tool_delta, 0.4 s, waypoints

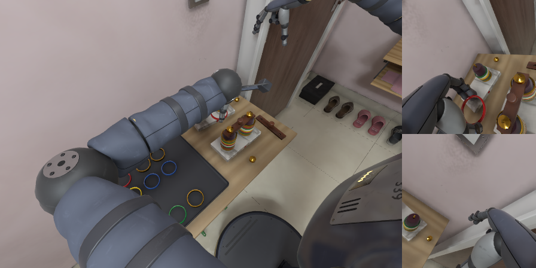R 226 322 630, 0 100 0, -65 0 76, 96, tips 15 -12 123, 24 105 124, 6 106 125, -10 40 66, -22 39 60. L 48 459 416, 0 100 0, 10 0 -100, 53, tips 15 -11 124, 24 -78 125, 6 -79 125, -10 -41 60, -22 -41 54. Base. Camera 645, -3 82 57, 100 3 0

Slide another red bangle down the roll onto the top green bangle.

R500500500500500500500t500500500i500500500m499500500r500500500l501500500 L524404508501500500485t499494500i499504499m500502500r500500500l500500500 B500500500
